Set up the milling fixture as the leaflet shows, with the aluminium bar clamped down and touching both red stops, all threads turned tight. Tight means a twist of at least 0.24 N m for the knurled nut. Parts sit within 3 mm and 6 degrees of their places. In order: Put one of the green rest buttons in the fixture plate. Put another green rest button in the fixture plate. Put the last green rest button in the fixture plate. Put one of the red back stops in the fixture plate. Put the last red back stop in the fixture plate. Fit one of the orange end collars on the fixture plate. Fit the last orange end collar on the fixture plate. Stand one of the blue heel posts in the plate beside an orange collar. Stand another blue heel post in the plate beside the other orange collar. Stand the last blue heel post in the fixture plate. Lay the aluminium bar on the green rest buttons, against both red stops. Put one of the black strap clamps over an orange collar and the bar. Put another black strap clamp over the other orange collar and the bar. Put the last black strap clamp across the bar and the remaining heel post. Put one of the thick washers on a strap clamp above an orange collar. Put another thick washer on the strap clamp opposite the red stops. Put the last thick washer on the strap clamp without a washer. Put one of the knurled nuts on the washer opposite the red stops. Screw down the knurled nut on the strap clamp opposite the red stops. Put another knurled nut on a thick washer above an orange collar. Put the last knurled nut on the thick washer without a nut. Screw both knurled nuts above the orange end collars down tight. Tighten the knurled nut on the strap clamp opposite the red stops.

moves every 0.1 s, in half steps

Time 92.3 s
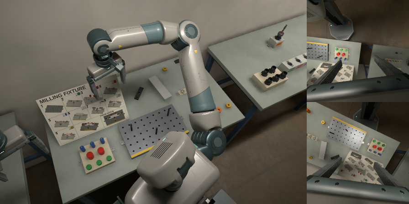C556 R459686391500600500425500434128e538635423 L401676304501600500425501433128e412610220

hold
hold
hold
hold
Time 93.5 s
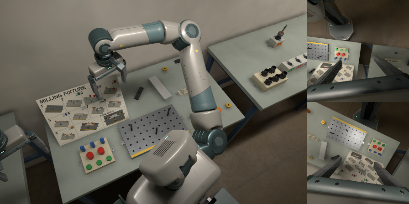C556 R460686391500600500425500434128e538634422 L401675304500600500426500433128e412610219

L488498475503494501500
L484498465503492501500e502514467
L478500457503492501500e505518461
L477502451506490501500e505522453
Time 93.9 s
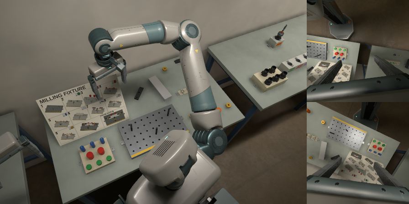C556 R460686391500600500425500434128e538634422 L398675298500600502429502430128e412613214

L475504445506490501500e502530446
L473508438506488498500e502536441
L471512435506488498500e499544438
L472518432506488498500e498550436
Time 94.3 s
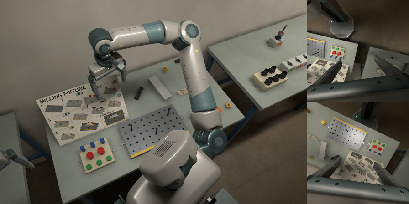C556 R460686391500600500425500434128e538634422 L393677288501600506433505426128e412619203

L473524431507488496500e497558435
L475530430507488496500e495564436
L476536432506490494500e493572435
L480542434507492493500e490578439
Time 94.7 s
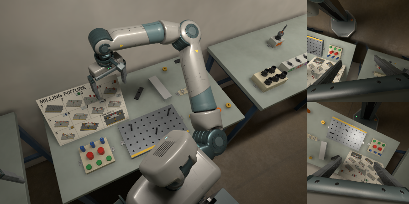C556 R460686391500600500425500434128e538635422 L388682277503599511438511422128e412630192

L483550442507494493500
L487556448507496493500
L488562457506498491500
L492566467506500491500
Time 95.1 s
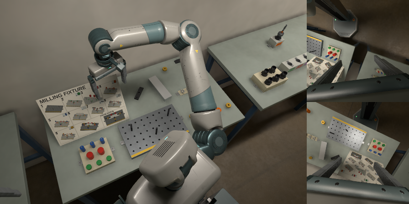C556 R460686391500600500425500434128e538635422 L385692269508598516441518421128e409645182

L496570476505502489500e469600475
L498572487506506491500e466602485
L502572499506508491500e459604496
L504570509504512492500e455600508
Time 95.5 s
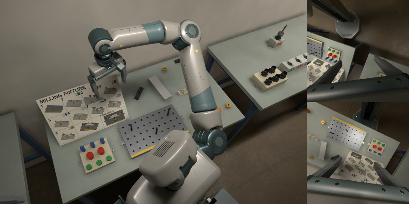C556 R460686391500600500425500434128e538634422 L384704267514597520440524424128e404662178

L508568519503516493500e450600519
L510564529501518494500e445594532
L513560537501520497500e441592542
L514556546499522498500e439584553
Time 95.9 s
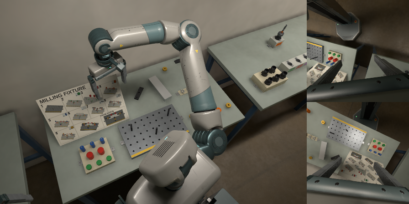C556 R460686391500600500425500434128e538635422 L385715272519596519433527431128e397677181

L516548552500524500500
L516542557498524501500e440568569
Re497498499 L517534558498524504500e442554572
L517528558497526507500e442542575
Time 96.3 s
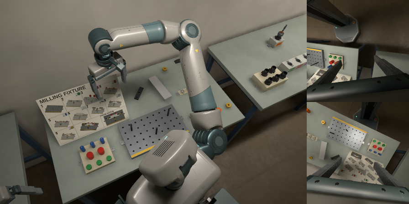C556 R460686392500600500425500434128e538634422 L387722280521597515425526440128e388688191

L518522560497526509500e446528577
L517516561495528511500e447524586
L516512557493524512500e452510580
L514508553494524513500e459504576
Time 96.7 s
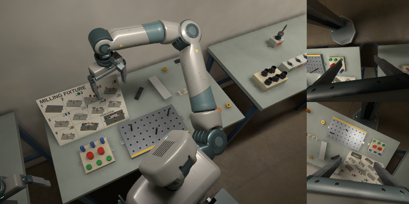C556 R460686392500600500425500434128e538634422 L390725290517598510415520451128e380692204

L513504549494522513500e464496572
L513498544494520513500e467492570
L512496543494520513500e470490566
L511494538494518513500e473488564
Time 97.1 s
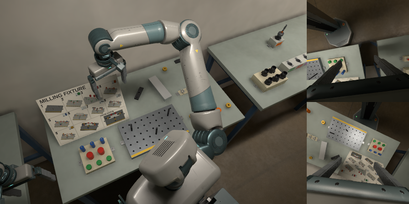C556 R460686391500600500425500434128e538634422 L391725297511599505409512461128e374691215

Re496502501 L509494535494516513500e480484557
L507492529496514512500e484484552
L507492524496512512500e487482545
L506492520497510509500e489486534
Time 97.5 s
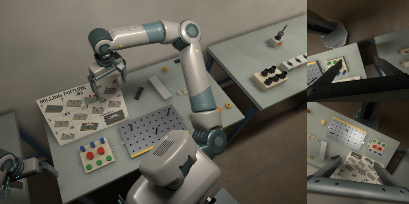C556 R460686391500600500425500434128e538634422 L392725302504600501405504468128e371688224

L506494516497508509500e491486530
L503494512
L506494508499504506500
hold
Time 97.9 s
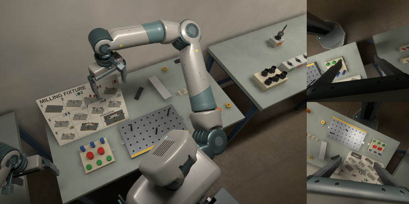C556 R460686391500600500425500434128e538634422 L392724304500600500404500471128e370686228

hold
L503498501
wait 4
L506496498
hold
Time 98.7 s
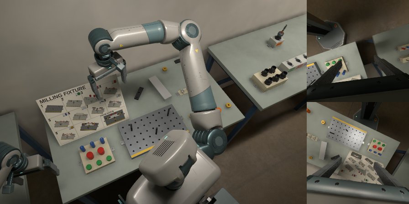C556 R460686391500600500425500434128e538634422 L392724304500600500404500472128e370686228

hold
hold
hold
R509508511 L513506508e498492508
R517522525500500500487 L526518517500500500481e497490517
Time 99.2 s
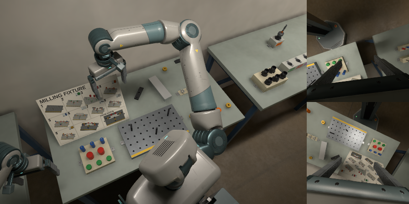C556 R460686392500600500425500434128e538634422 L393724304500600500404500471128e370686228

R531548554500504500500 L547538534e491494537
R543570582500508500463 L568556551500500500462
R554588606500514500500 L589572568
R563600619500520500474 L603582578500500500463
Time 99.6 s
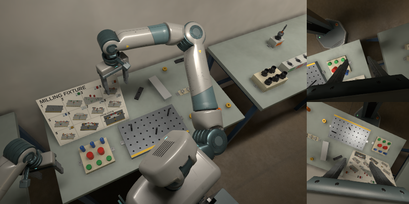C556 R465696403500600500423500436091e546641428 L402732311500600500404500471076e368686237

R565604622500524500500 L608588582
R567606621500526500478e583574538 L606594579
R566608620501526502500e579572531 L594604569
R563612616503526501500e575572526 L582612558502502499500
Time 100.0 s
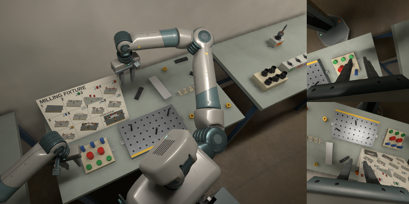C556 R476713423500600499415500448042e560654435 L418748324500600499404499471043e367694259

R559620610503524501500e566576523 L557610539
R554624599502522499500e554574519 L536598524
R542620578500516500500e542568515 L517574511
R530608555500512500500 L507550503
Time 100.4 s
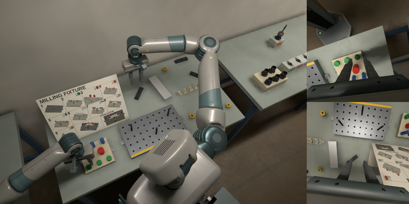C556 R484731438500600499409500458042e570666439 L426763330500600499404500472043e369705268

R518584531 L503530498
R510560515503504501500 L501514497
R503534505
R503518501
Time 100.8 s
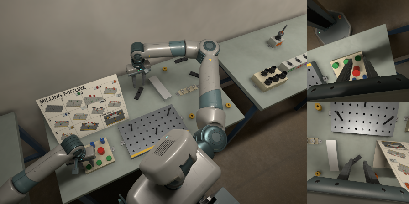C556 R487745444500600499408500462042e572672440 L426768330500600500404500472043e369707268

hold
hold
R501498497
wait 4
R501496494 L499500498
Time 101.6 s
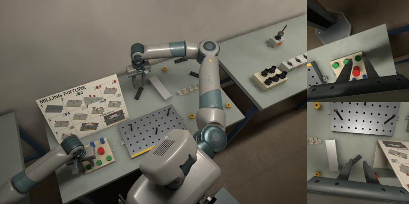C556 R487746444500600500408500462042e572672440 L426768330500600500404500472043e369707268

L498500497
hold
hold
hold
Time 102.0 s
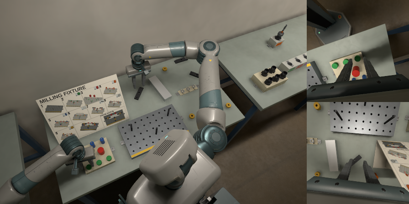C556 R487746444500600500408500462042e572672440 L426768330500600500404500472043e369707267

hold
L502514499
L502528499
L502540499
L503540498e503518498
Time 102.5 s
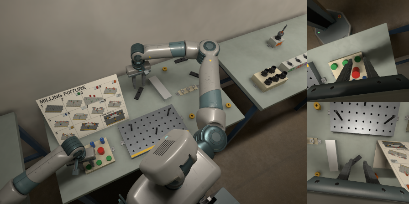C556 R487746444500600500408500462042e572672440 L426771330500600500404500472043e369710267

L501530497
L502516499
hold
L502502499
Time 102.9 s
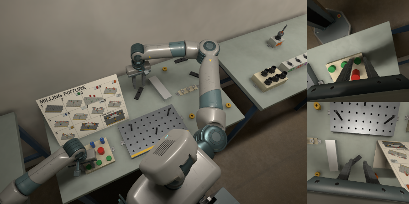C556 R487746444500600500408500462042e572672440 L426776330500600500404500472043e370711267

hold
L501500497500500500460
L501498497500500500460
L501498497500500500460
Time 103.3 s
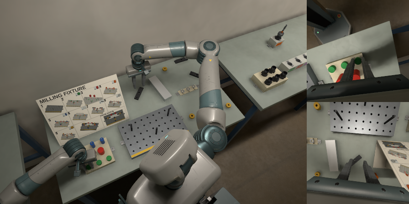C556 R487746444500600500408500462042e572672440 L426776330500600500404500472027e370711267

L501498497500500500490
L501498497500500500490
L501498497500500500490
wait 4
L501484497
L502466499
L506444501
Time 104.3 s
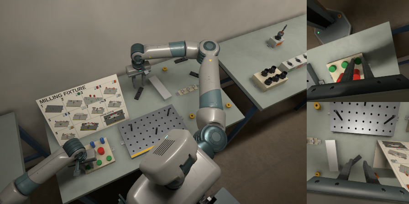C556 R487746444500600500408500462042e572672440 L426774330501600500404500472027e369710267

L514434507
L543442529
L573456552
L605474574
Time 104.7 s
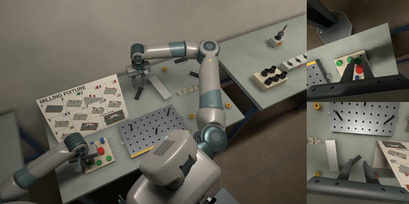C556 R487746444500600500408500462042e572672440 L431765333500600500404500472027e370706276

L624484588
R502498499 L636492595
L641496596
L641498596
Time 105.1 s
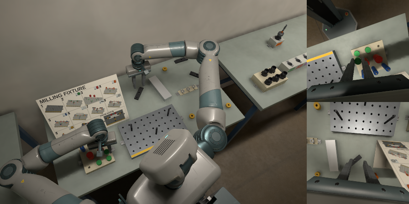C556 R487746444500600500408500462042e572672440 L452764349500600499404500472027e381707305

L640498594
L638498595
L639496597
L639498597
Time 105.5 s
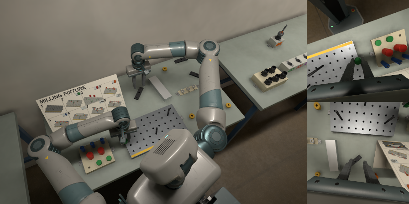C556 R487746444500600500408500462042e572672440 L475764364500600499404499472027e399707330

L639498597
L638500595
L632504592
L617510581
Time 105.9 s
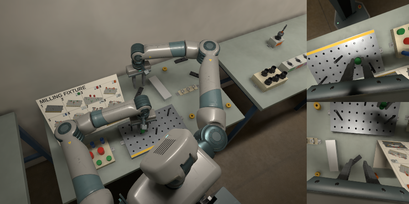C556 R487746444500600500408500462042e572672440 L497764380500600498404499472027e421707347

L594516565e592500547
L559522542
L527526523
L507522507
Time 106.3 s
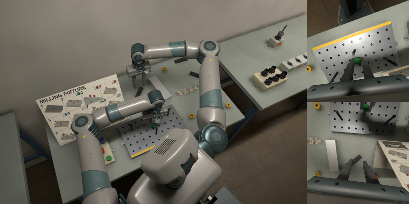C556 R487746444500600500408500462042e572672440 L510767389500600499404500472027e434707353

L500514500
hold
hold
hold
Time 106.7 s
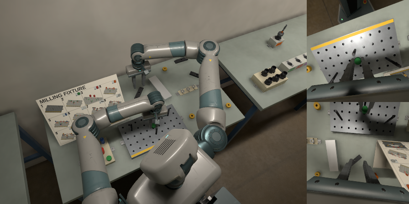C556 R487746444500600500408500462042e572672440 L510769389500600500404500472027e434709353

hold
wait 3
L498498497
hold
hold
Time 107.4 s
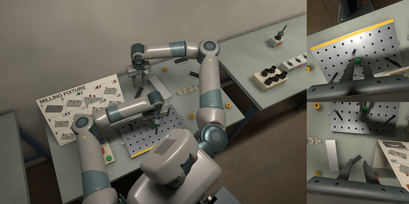C556 R487746444500600500408500462042e572672440 L510770389500600500404500472027e433709352

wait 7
L501502497
L502508496
L502514496
L502518496
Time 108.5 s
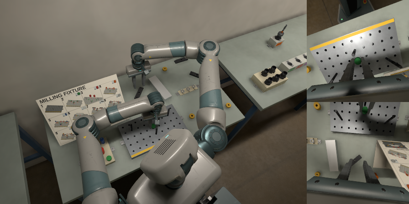C556 R487746444500600500408500462042e572672440 L510771389500600500404500472027e434710352

L499522496
L499524496
L501520497
L501512497
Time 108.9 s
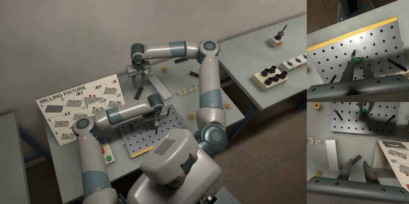C556 R487746444500600500408500462042e572672440 L510775389500600500404500472027e434712352

hold
hold
hold
L499500498500500500511
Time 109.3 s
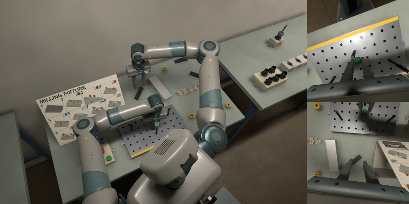C556 R487746444500600500408500462042e572672440 L510775389500600500404500472027e434712352

hold
hold
hold
L499490496
L499474496
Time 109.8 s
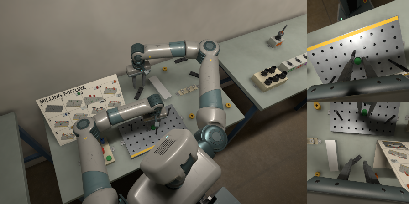C556 R487746444500600500408500462042e572672440 L510775389500600499404500472038e434712352

L498444497
L491408497
L473380496e476404504
L445366496e454382492
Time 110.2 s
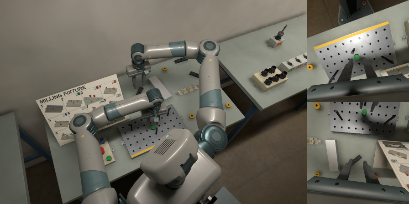C556 R487746444500600500408500462042e572672440 L508764389500600500404500472038e432705353

L412374494501500502503
L380396494
L355428491
L340458491
